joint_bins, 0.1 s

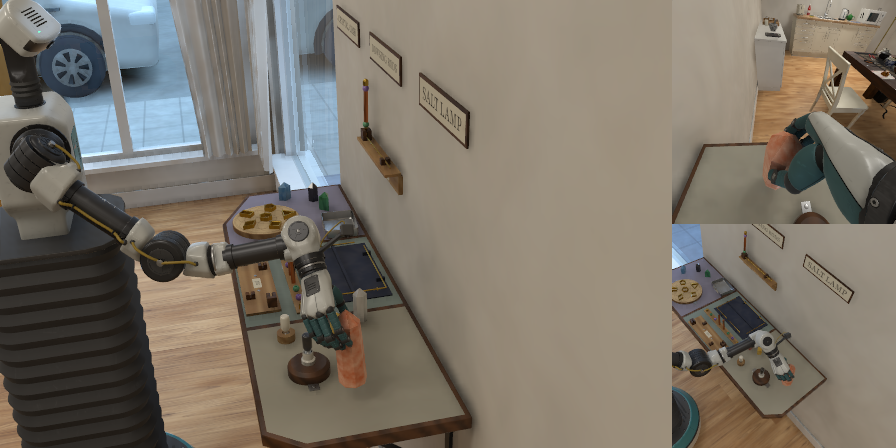R joints 45 18 53 -30 -81 112, 599 -533 171, 46 -18 -87, -38 -93 -1, 46, tips 16 17 124, 21 78 125, 3 78 126, -13 69 122, -28 72 109. Torso joints 445. Base. Camera 347 -1784 1049, 17 88 -44, 98 -21 -4

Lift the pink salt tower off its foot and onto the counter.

127 128 125 128 131 130 82 128 128 128 128 128 128 128 128 128 128 128 128 128 128 128 128 128 128 128
